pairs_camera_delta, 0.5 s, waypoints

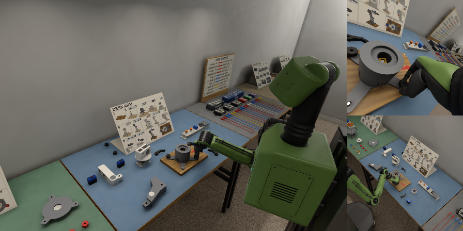R 134 241 1253, -6 88 47, -1 -47 88, 11, tips 14 28 125, 16 63 125, 6 45 69, -10 42 61. Base. Camera 826, 6 -88 -46

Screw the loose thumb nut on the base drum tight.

position x=+0 y=-1 z=-1 grip=+6 thumb thumb_x=+1 thumb_y=-4 thumb_z=+0 index index_x=-1 index_y=+5 index_z=+0 middle middle_x=+0 middle_y=+0 middle_z=+2 ring ring_x=+0 ring_y=-1 ring_z=+3 | base forward=+0 left=+0 turn_left=+0.0
